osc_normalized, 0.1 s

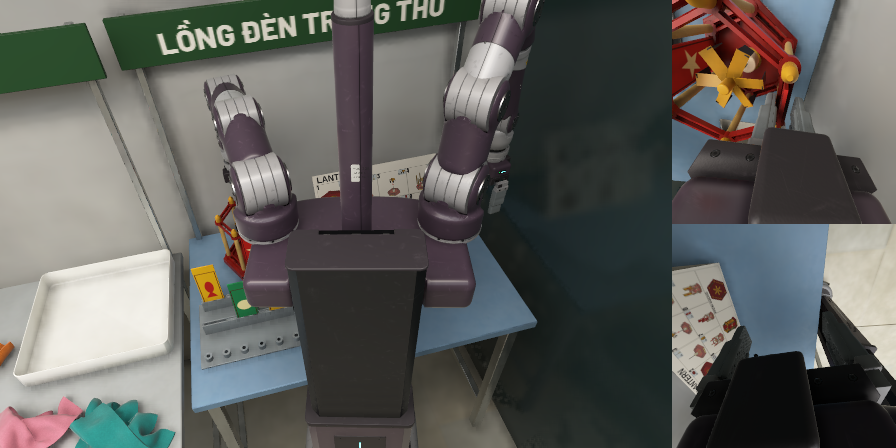R 260 -310 379, 0 0 -100, -93 -38 0, 94. L 497 375 183, -1 -1 -100, 97 26 -1, 22. Base. Camera -637 -10 1140, 72 6 -69, 4 -100 -5

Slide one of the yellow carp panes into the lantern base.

[0.000, 0.000, 0.000, 0.000, 0.000, 0.000, -1.00, 0.000, 0.000, 0.000, 0.000, 0.000, 0.000, 0.54, 0.000, 0.000, 0.000]
